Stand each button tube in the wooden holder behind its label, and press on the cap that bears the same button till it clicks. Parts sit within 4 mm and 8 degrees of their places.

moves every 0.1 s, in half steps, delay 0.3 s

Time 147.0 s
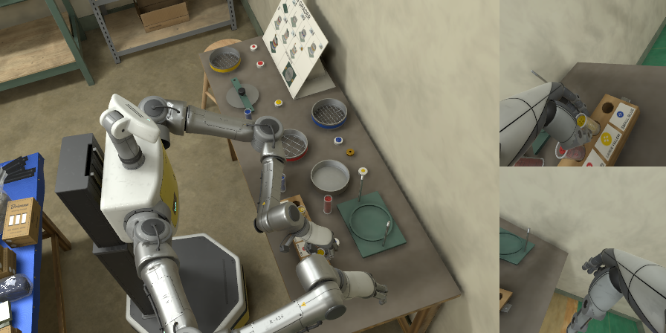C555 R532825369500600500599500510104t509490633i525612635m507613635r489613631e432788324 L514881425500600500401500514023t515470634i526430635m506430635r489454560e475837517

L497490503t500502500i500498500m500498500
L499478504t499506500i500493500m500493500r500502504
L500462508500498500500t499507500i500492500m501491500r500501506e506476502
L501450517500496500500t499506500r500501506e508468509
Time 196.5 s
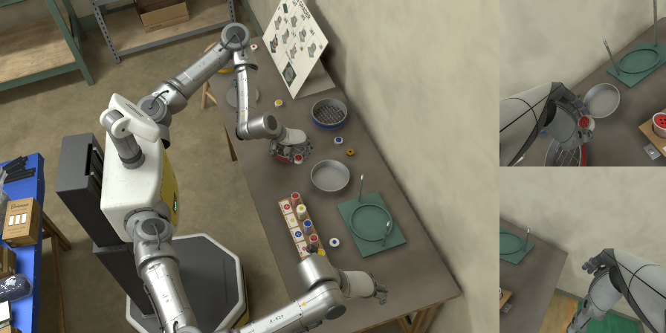C555 R532825369500600500599500510104t509490633i525612635m507613635r489613631e432788324 L501866505500600500404500473023t515470634i526430636m506431635r489454560e457795584

L487504427498498499500t502463485e537508426
L489510453t502463485
L494512473t501463485
L495510488t501466486i497521492m500516493
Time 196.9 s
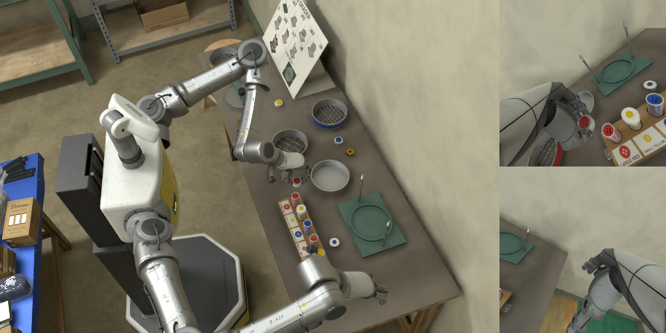C555 R532825369500600500599500510104t509490633i525612635m507613635r489613631e432788324 L498866484500600500405500470023t515470634i526430636m506431635r489454560e470796564

Lt499474491i497517494m500512495
Lt499474491
Lt499473491m500511496
Lt499473491
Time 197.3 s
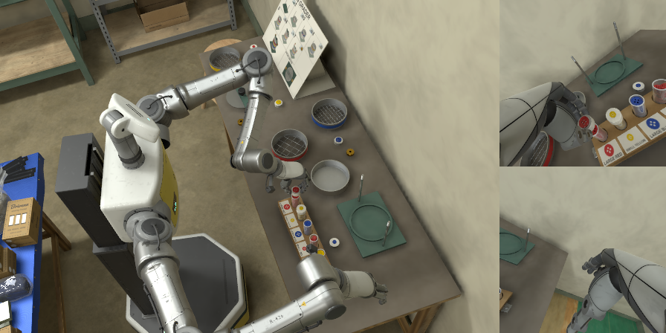C555 R532825369500600500599500510104t509490633i525612635m507613635r489613631e432788324 L497868480500600500405500470024t515470634i527430635m507431635r489454560e471798560

Lt499473491
L497498503t499473491
L498498506t499473491
Lt499473491
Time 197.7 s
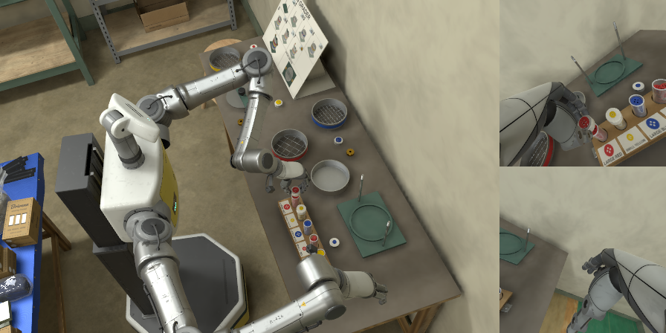C555 R532825369500600500599500510104t509490633i525612635m507613635r489613631e432788324 L497868480500600500405500470024t515471634i526430635m507431635r489454560e471798560

Lt499473491
Lt499473491
Lt499473491
L496506501t499473491
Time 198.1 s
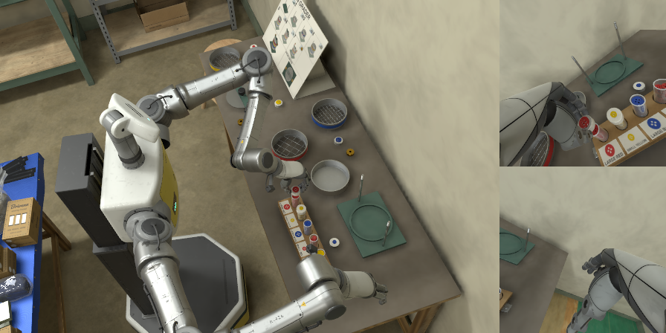C555 R532825369500600500599500510104t509490633i525612635m507613635r489613631e432788324 L498868480500600500405500470024t515471634i526430635m507431635r489454560e471798560

L494518500t499473491
L496526501t499473491
L498524501t499473491
L498520501t499473491
L498516501t499473491
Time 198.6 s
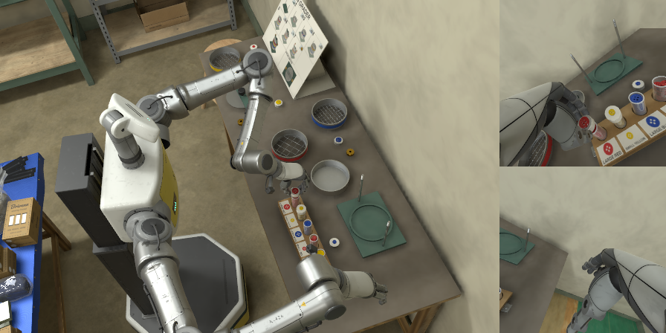C555 R532825369500600500599500510104t509490633i525612635m507613635r489613631e432788324 L497871480500600500405500470024t515471634i526430635m507431635r489454560e472801560

L498518501t499473491
L498522501t499473491
L498518501t499473491
L497514503t500469489i497518494m499513495
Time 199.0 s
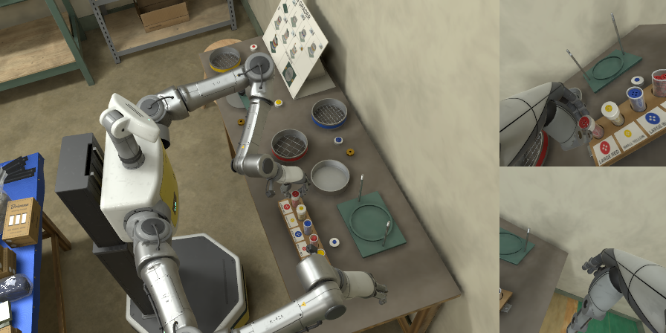C555 R532825369500600500599500510104t509490633i525612635m507613635r489613631e432788324 L497876480500600500405500470024t515471634i526430635m507431635r489454560e472804559

L497508503t500465486i497519493m499514494
L498494501t501462484i497521492m499516493e500488494
L498482501t501462484
L498468501t500465486i496520493m499514494
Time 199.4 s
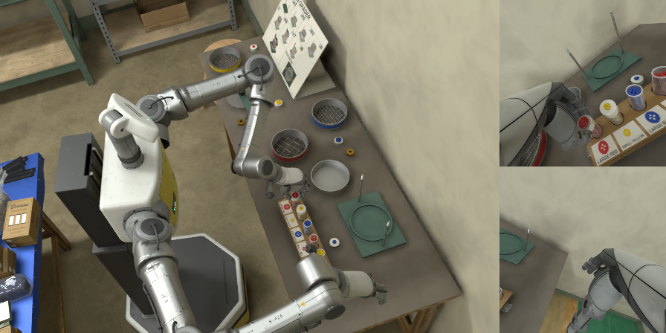C555 R532825369500600500599500510104t509490633i525612635m507613635r489613631e432788324 L497877480501600500405501470024t515471634i526430635m507431635r489454560e472805559

L495470503t499473491i496516495m500511496
Lt499473491
L498494501t499473491
Lt499469489i497518494m499513495
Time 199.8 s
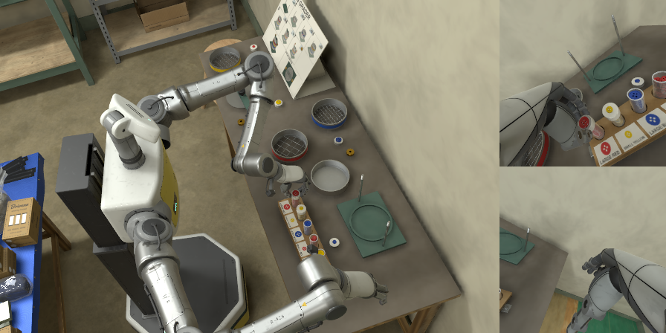C555 R532825369500600500599500510104t509490633i525612635m507613635r489613631e432789324 L497872480500600500405500470024t515471634i526430635m507431635r489454560e472801560

L498498501t500465486i496520492m499514494
L498504501t501462484i496522492m499516493
L498516501t501462484
L498522501t501462484
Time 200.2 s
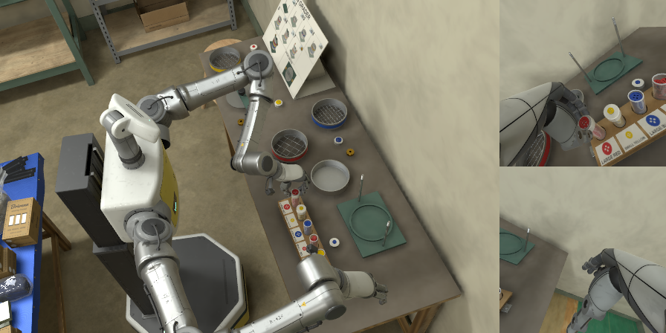C555 R532825369500600500599500510104t509490633i525612635m507613635r489613631e432789324 L497872480500600500405500470024t515471634i526430635m507431635r489454560e472801560

L498518501t501463484
L495510503t500480494i498511497m499508497
Lt500501500i500501500m500501500
L498500501i500499500m500499500
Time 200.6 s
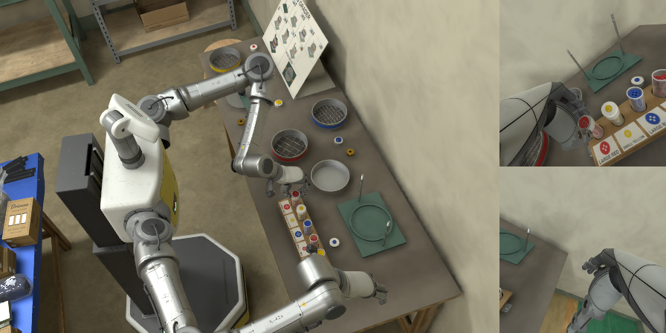C555 R532825369500600500599500510104t509490633i525612635m507613635r489613631e432788324 L497876480500600500405500470024t515470634i526430635m508431635r489454560e472804559

hold
L498498501t500499500i500499500m500499500
Lt500500499i500499500m500499500
Lt500503500i499496500m500496500
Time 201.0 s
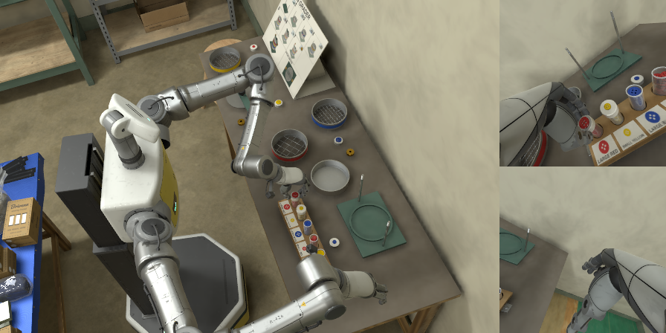C555 R532825369500600500599500510104t509490633i525612635m507613635r489613631e432788324 L497876480500600500405500470029t515473634i526428636m507429635r489454560e472804559

Lt499504499m500496499
Lt500503500
Lt500500501m500499500r500502504
L498492506t500502501i500497500m500496501r500503507
L500482515t499505500i500493500m500493501r500503507
L500478535r500501506
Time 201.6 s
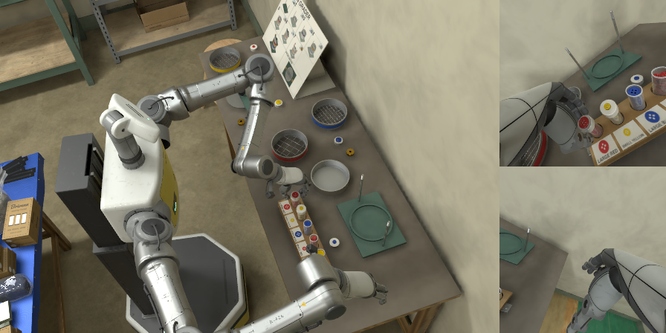C555 R532825369500600500599500510104t509490633i525612635m507613635r489613631e432788324 L497876480500600500405500470036t514477634i525424636m507425634r489454560e472804559

L501482559t500503500m499496500r500500505e474480557
L502488584e460482576
L503494607e444490596
L505500623e428496606
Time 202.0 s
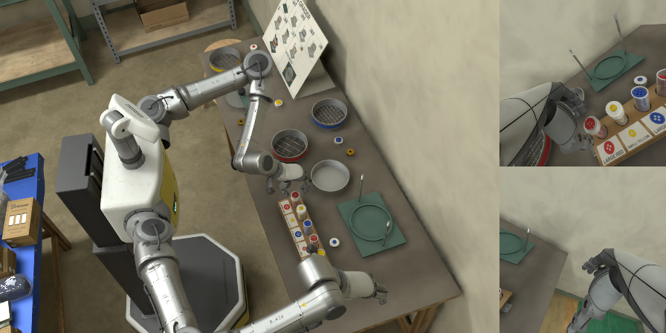C555 R532825369500600500599500510104t509490633i525612635m507613635r489613631e432788324 L497873485500600500405500470047t513481634i526418636m507418636r489457568e469801567

L505504629e416494606
L502506632e407494599
L499504634e399492593
L495504634e394490581
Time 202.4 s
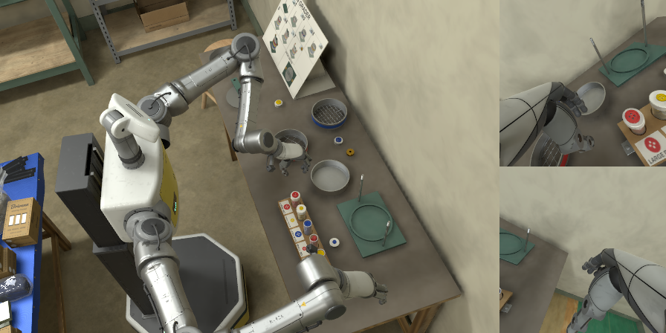C555 R532825369500600500599500510104t509490633i525612635m507613635r489613631e432789324 L499872509500600500405500470047t513481634i526417636m506417635r489457571e453799590

L489504633
L485502633
L481504632
L477504631e393478536
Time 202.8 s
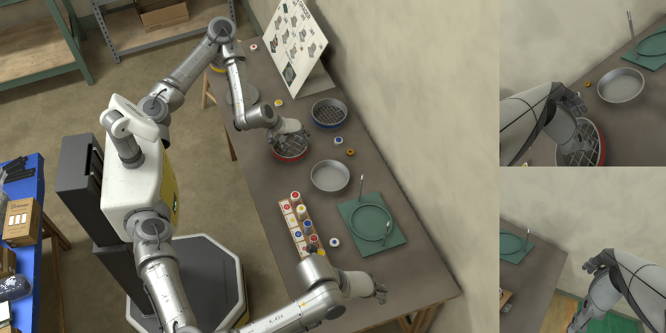C555 R532825369500600500599500510104t509490633i525612635m507613635r489613631e432789324 L498874538500600500404500470047t513481634i525417636m506417635r489457571e429796608

L475504630
L472502627
L467504628
L467504628
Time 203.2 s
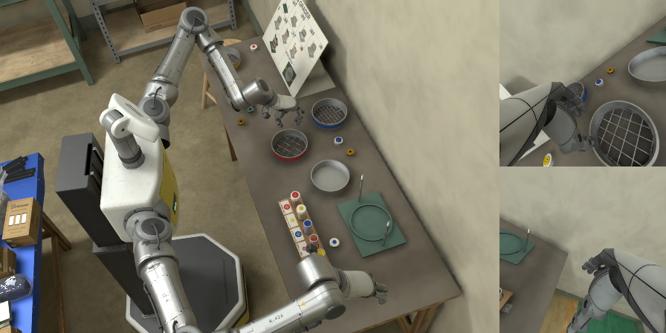C555 R532824369500600500599500510104t509490633i525612635m507613635r489613631e432789324 L494875567500600500404500470047t513481634i525417636m506417635r489457571e404792617

L465504627
L464504627
L464504627
L464502627
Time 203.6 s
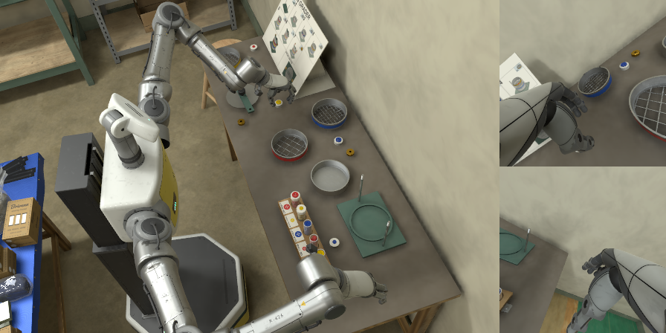C555 R532824369500600500599500510104t509490633i525612635m507613635r489613631e432789324 L487876596500600499404500470047t513481634i525417636m506417635r489457571e385789619

L464502627
L464504627
L464504625502500501500
L464502627
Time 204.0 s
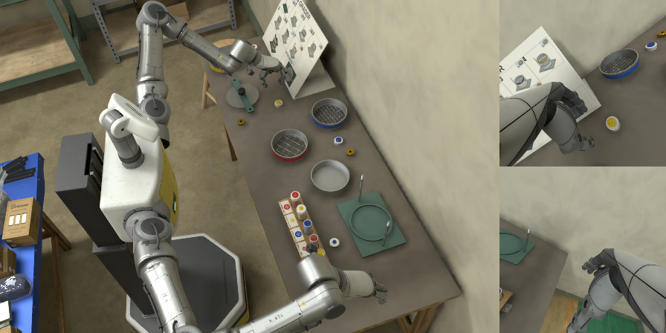C555 R532825369500600500599500510104t509490633i525612635m507613635r489613631e432789324 L479877624500600499404500471047t513481634i525417636m506417635r489457571e375786618

L464502627
L463502629
L464502627
L465504623e559520505
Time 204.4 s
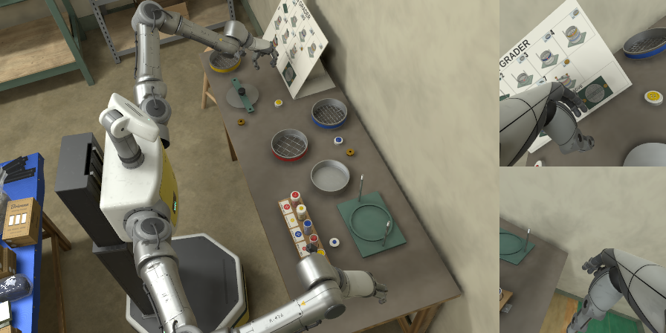C555 R532824369500600500599500510104t509490633i525612635m507613635r489613631e432789324 L472879652500600499404500470047t513481634i525417636m506417635r489457571e375787618

L468508618
L476510601
L478522579
L484528554e544564505
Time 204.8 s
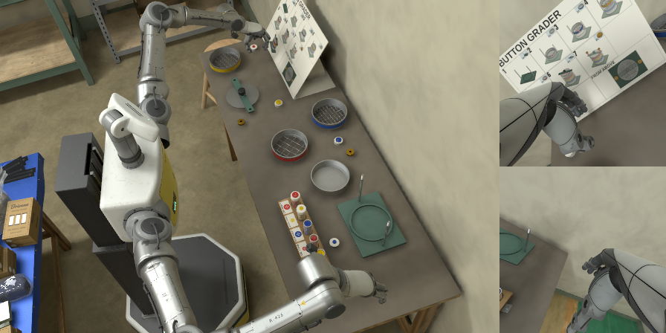C555 R532824369500600500599500510104t509490633i525612635m507613635r489613631e432789324 L464880680501600499405500470047t513481634i525417636m506417635r489457571e386791620

L489530528e522552503
L490522512
L495508503
hold
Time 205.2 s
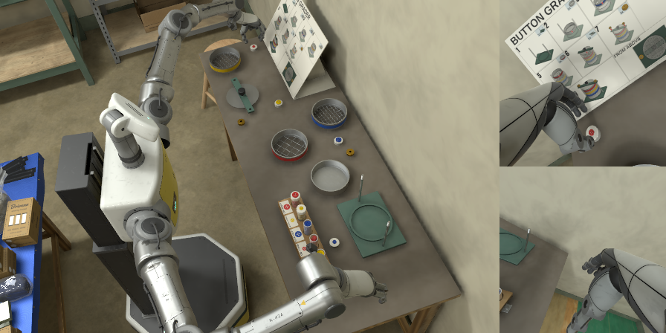C555 R532824370500600500599500510104t509490633i525612635m507613635r489613631e432788324 L460886695500600499404500471047t513481634i525417636m506417635r489457571e396804621

hold
hold
hold
hold
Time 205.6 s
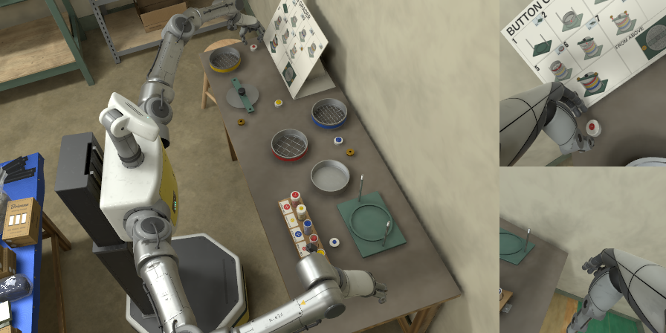C555 R532824369500600500599500510104t509490633i525612635m507613635r489613631e432788324 L459888696500600500404500470047t513481634i525417636m506417635r489457571e396805621

L499496496
hold
L499496496
hold
hold
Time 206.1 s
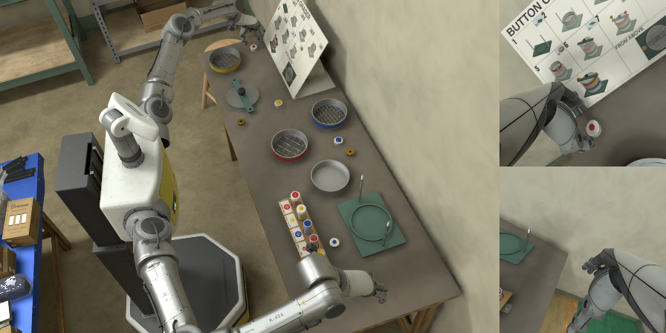C555 R532824369500600500599500510104t509490633i525612635m507613635r489613631e432788324 L460888696500600500404500470047t513481634i525417636m506417635r489457571e396805621

L497510497
L497524497t501497500i500503500m500502500
L496530499t501493500i500506500m500505500e500530500
L499528498501500498500t502491500i500509500m500509500e495530503
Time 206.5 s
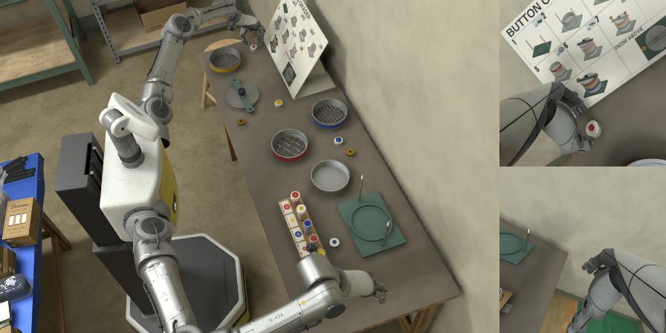C555 R532824369500600500599500510104t509490633i525612635m507613635r489613631e432788324 L460889696500600500404500470047t513481634i525417636m506417635r489457571e396805621

L499522498t502489500i500510500m500510500e498524499
L498514499t502491500i500506500m500511500
L499506498t500500499i500504500m500505500
Lt501487496i499508497m500505497r500500499
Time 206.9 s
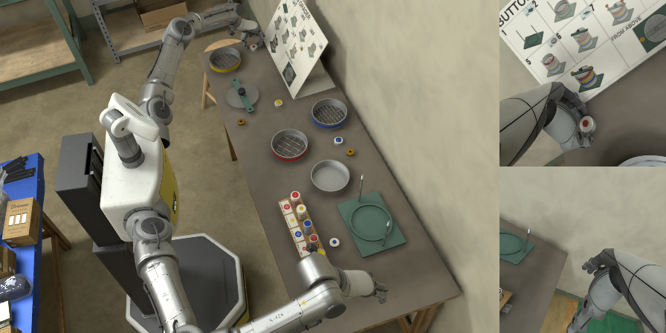C555 R532824370500600500599500510104t509490633i525612635m507613635r489613631e432789324 L459895696500600500404500470030t515472634i526426636m506426635r489457571e396811621

Lt503472490i498515495m500511494r500500497
Lt505460484i497519493m499516492
Lt504462484r500500497
Lt504463484m500516493r500500497
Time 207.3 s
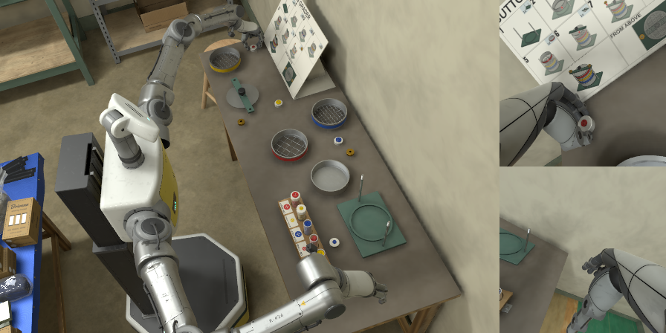C555 R532824369500600500599500510104t509490633i525612635m507613635r489613631e432789324 L459896696500600500405500470026t515471634i526429635m507429635r489457570e396812621

Lt504463484r500500497
Lt504464485i498520493m500517493r500500497
Lt504464485r500499497
Lt504464485r500499497
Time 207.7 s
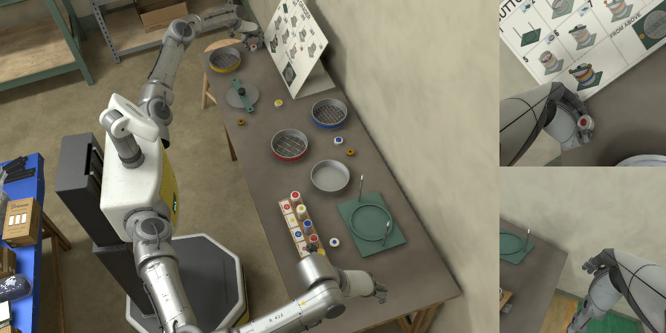C555 R532824369500600500599500510104t509490633i525612635m507613635r489613631e432789324 L459896696500600500405500470024t515469633i525428635m507429635r489457566e396812621

L498496499t504464485r500499497
L498482499t504464485i496519494r500499498
L499462498t504464485e482480499
L501440490t504464485r500498499
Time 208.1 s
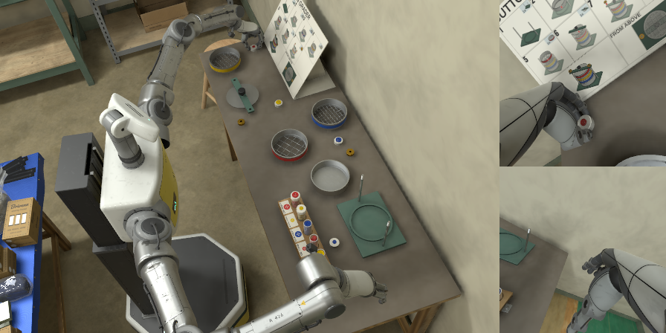C555 R532824369500600500599500510104t509490633i525612635m507613635r489613631e432789324 L459896696500600500404500470024t515469634i527429635m506429635r489456562e396812621

L505426476t504464485
L514422448t504464485
L523430417t504464485
L531454392500502500500t503464485
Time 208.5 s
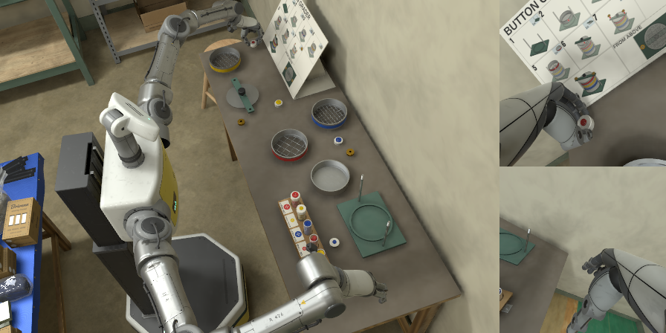C555 R532824370500600500599500510104t509490633i525612635m507613635r489613631e432789324 L460885694500600500405500470024t515469634i526429635m506429635r489454561e390803621

L537478379t503464485
L538492376498504499500t503464485
L538494376498506499500t503464485
L538494376498508499500t503464485
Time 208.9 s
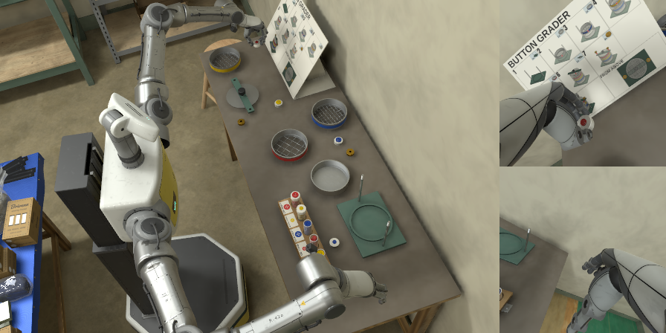C555 R532824369500600500599500510104t509490633i525612635m507613635r489613631e432789324 L467875672500600501404500471024t515469634i526429635m506429635r489453560e378789619

L538494374498508499500t503464485
L538494376498506499500t503464485
L538492376499506498500t503464485
L536494375498508499500t503464485
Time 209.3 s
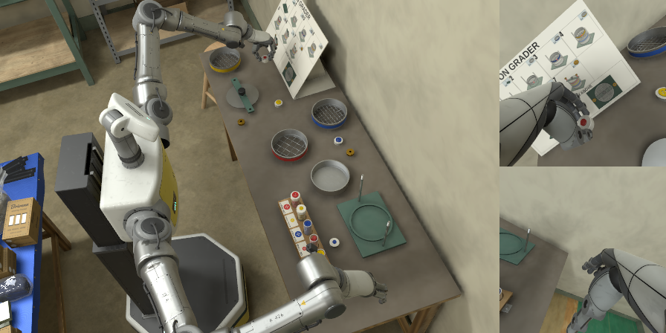C555 R532824369500600500599500510104t509490633i525612635m507613635r489613631e433789324 L476874645499600501403500476024t515469634i526429635m506429635r489453560e374785618

L535494377498508499500t503464485
L537494378498508499500t503464485i496520493
L537492378498508499500t503464485
L533492376498508499500t503464485e555532506
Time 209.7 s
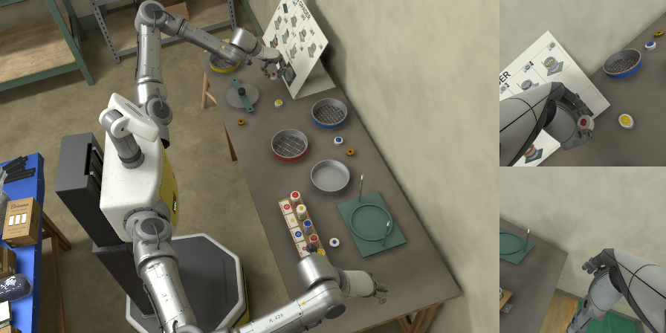C555 R532824369500600500599500510104t509490633i525612635m507613635r489613631e432789324 L484872618500600501402500481024t515469634i526429635m506429635r489453560e377788619

L531492376498508499500t503464485e561532504
L530492375498508499500t503464485e571536501
L525494376498508499500t503464485m501517493
L524492373500508500500t502464485
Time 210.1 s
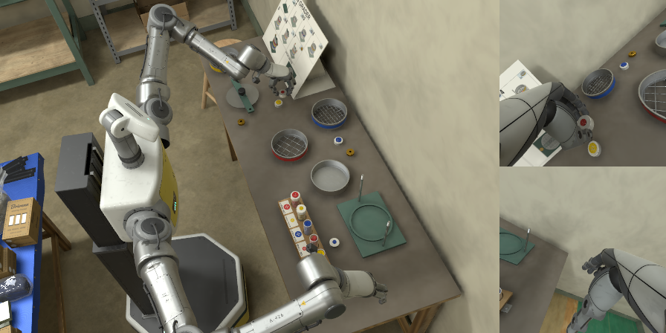C555 R532825369500600500599500510104t509490633i525612635m507613635r489613631e432789324 L492871591500600500401500486024t515469634i525429635m505429635r489453560e388794620

L523492375500508500500t502464485
L522492373500508500500t502464485
L518494372500508500500t502464485e606540467
L514494372500508500500t502464485
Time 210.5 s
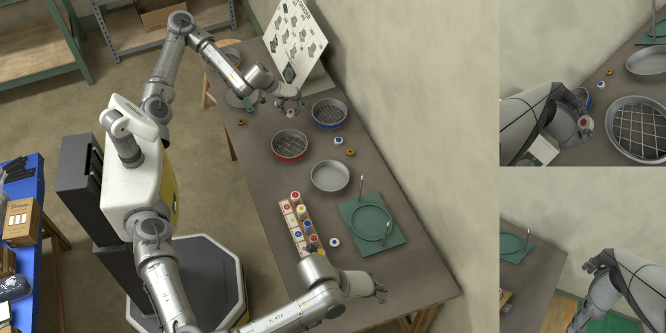C555 R532825369500600500599500510104t509490633i525612635m507613635r489613631e432789324 L498869563500600500400500492024t515470634i525429635m507429635r489453560e405804619

L513492374500508500500t502464485
L512492372498508499500t502464485
L510492371498508499500t502464485e608526426
L507492373500508500500t502464485e605518417
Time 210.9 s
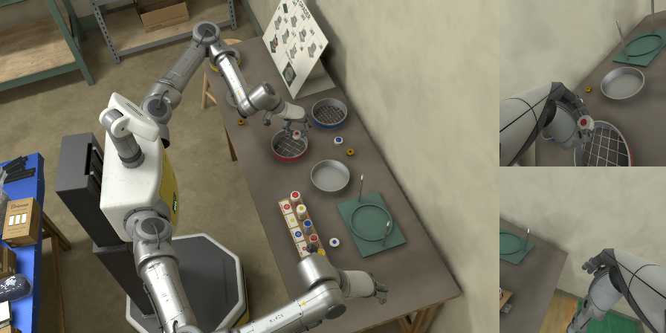C555 R532825369500600500599500510104t509490633i525612635m507613635r489613631e432788324 L502868535500600500400500498024t515470634i525429635m507429635r489453560e429812610

L507492373500508500500t502464485e599516409
L507492375500508500500t502464485e590516402
L507492375499508498500t502464485e581512397
L507492375499508498500t502464485
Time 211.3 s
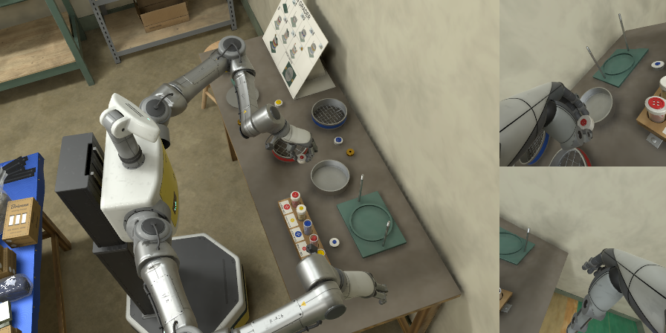C555 R532825369500600500599500510104t509490633i525612635m507613635r489613631e432789324 L505867506500600500400500503024t515470634i525429635m507429635r489453560e451817593

L507492375500508500500t502464485
L507492375500506500500t502464485
L507492375498506499500t502464485e548496385
L507492381t502464485
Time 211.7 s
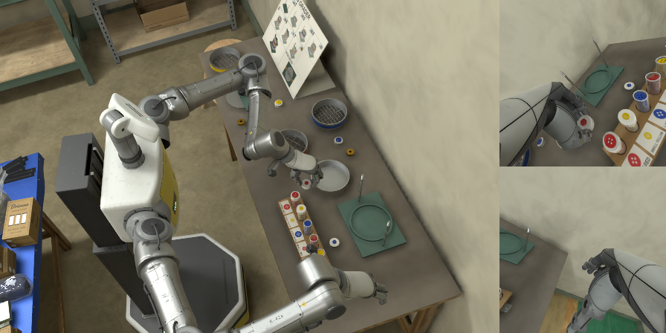C555 R532825369500600500599500510104t509490633i525612635m507613635r489613631e432788324 L507866478500600501400500509024t515470634i525429635m507429635r489453560e468819569

L507494389499504498500t502464485
L506496406t502464485
L504504426t502464485
L502510452t502464485
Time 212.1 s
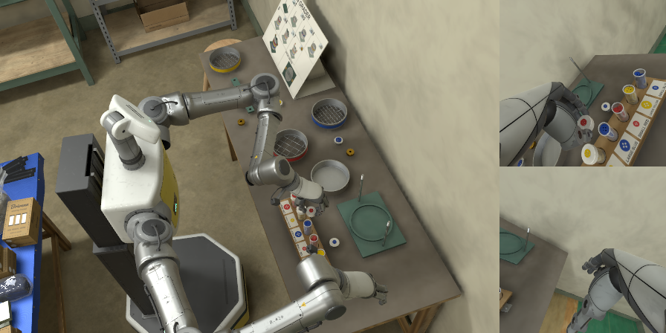C555 R532825369500600500599500510104t509490633i525612635m507613635r489613631e432789324 L509865451500600501401499512024t515470634i525429635m507429635r489453560e477818544

L502514473t502464485
L501510490t502464485
Lt502464485
Lt502464485
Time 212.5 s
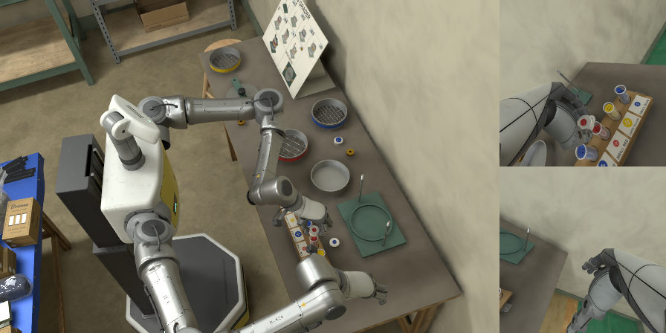C555 R532825369500600500599500510104t509490633i525612635m507613635r489613631e432789324 L510867438500600501401500513024t515470634i525429635m507429635r489453560e478820531

Lt502464485
Lt501464485
Lt501464485
L499498504t501464485
L498498506t501464485e500494500
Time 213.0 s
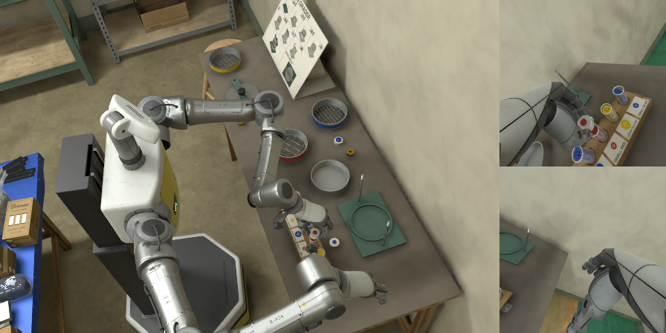C555 R532825369500600500599500510104t509490633i525612635m507613635r489613631e432789324 L511868438500600500401500513024t515470634i525429635m507429635r489453560e478820531

Lt501464485
Lt501464485
Lt501464485
L498498501t501464485
L496506501t501464485
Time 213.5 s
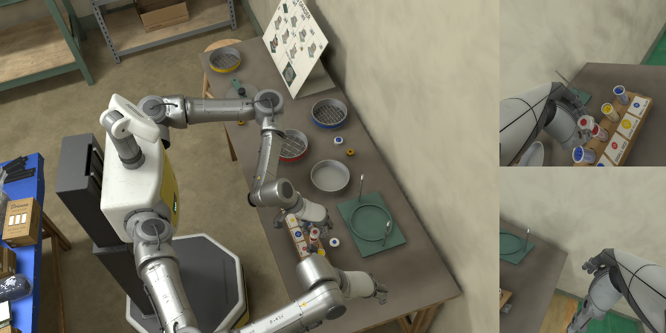C555 R532825369500600500599500510104t509490633i525612635m507613635r489613631e432788324 L511868439500600501401500513024t515470634i525429635m507429635r489453560e478820532

L494518500t501464485
L494524500t501464485m499516494
L496522501t501464485i498520493
L497520503t501464485
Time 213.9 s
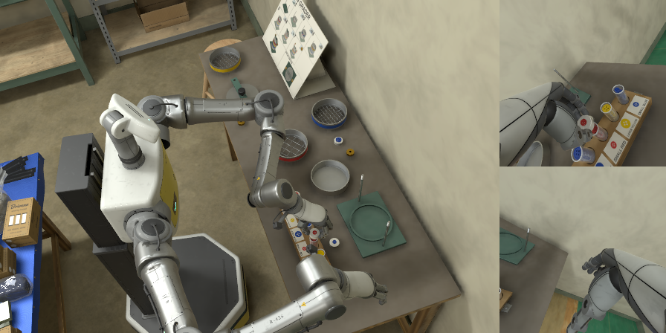C555 R532825369500600500599500510104t509490633i525612635m507613635r489613631e432788324 L510870438500600500401500513024t515470634i525429635m507429635r489453560e478821531

L497518503t501464485m500517493
L498518501t501464485
L498520501t501464485
L499516502t501464485
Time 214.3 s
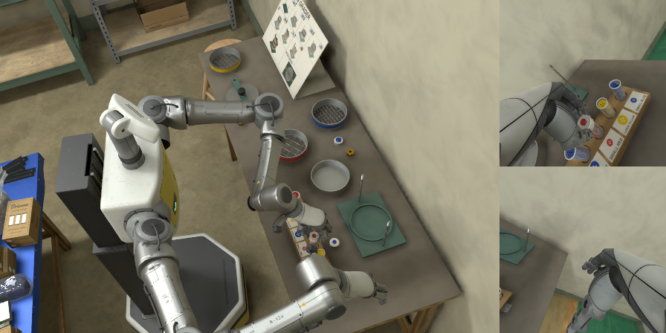C555 R532825369500600500599500510104t509490633i525612635m507613635r489613631e432788324 L510875438500600501401500513024t515469634i527429635m506428635r489453560e477824531

L499516504t501464485
L499508504t501464485
L499494502t501464485
L499480502t501464485e503482497
